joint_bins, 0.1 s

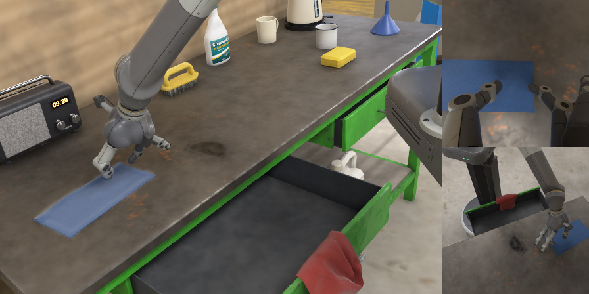R joints -71 61 1 76 156 -23 -36, 344 722 925, 28 36 -89, 76 -64 -1, 52, tips 0 -39 176, 30 124 157, 0 37 178, -30 125 157. Torso joints 890. Camera -598 470 1491, 86 1 -50, -5 -99 -10

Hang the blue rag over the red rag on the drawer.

129 129 130 128 122 128 133 88 128 128 128 128 128 128 128 128 128 128 128 128 129
